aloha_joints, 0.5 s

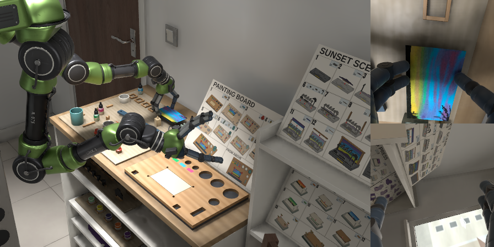R joints 47 -20 141 1 -58 -1, 398 -549 1196, 68 -69 24, -17 17 97, 126, tips 0 -75 146, 12 74 147, -12 74 147. L joints -8 40 45 -7 -46 -168, 752 135 871, -1 0 -100, 100 1 -1, 61, tips 0 39 141, 12 -39 143, -12 -39 143. Torso joints 687. Base. Camera -429 -1413 1952, 55 66 -51, 77 -64 1
[-0.141, 0.693, 0.789, -0.126, -0.797, -2.937, 0.48, 0.000, 0.039, 0.141, 0.012, -0.039, 0.143, -0.012, -0.039, 0.143, 0.814, -0.342, 2.468, 0.019, -1.006, -0.015, 1.00, 0.000, -0.075, 0.146, 0.012, 0.074, 0.147, -0.012, 0.074, 0.147, 0.687, 0.000, 0.000, 0.000]

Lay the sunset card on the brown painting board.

[-0.198, 0.576, 1.089, -0.178, -0.993, -2.856, 0.46, 0.000, 0.037, 0.141, 0.012, -0.038, 0.143, -0.012, -0.038, 0.143, 0.816, -0.342, 2.468, 0.021, -1.006, -0.016, 1.00, 0.000, -0.075, 0.146, 0.012, 0.074, 0.147, -0.012, 0.074, 0.147, 0.687, 0.000, 0.000, 0.000]
